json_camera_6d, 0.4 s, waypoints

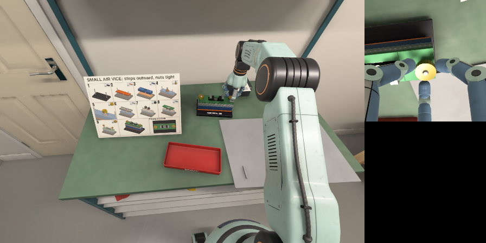R 262 -132 856, 0 62 78, 75 51 -41, 32, tips 0 -24 146, 20 13 147, -21 11 146. Base. Head -5 52. Camera 700, 0 -62 -79
{"arm": {"position": [0.262, -0.132, 0.856], "rotation": [0.658, -0.588, 0.470, 0.753, 0.515, -0.410], "gripper": 0.032, "thumb": [0.000, -0.024, 0.146], "index": [0.020, 0.013, 0.147], "middle": [-0.021, 0.011, 0.146]}, "base": [0.000, 0.000, 0.000], "head": [-0.089, 0.908]}

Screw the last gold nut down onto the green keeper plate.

{"arm": {"position": [0.262, -0.133, 0.855], "rotation": [-0.236, -0.759, 0.606, 0.972, -0.187, 0.144], "gripper": 0.034, "thumb": [0.000, -0.025, 0.146], "index": [0.022, 0.013, 0.147], "middle": [-0.022, 0.012, 0.146]}, "base": [0.000, 0.000, 0.000], "head": [-0.088, 0.908]}
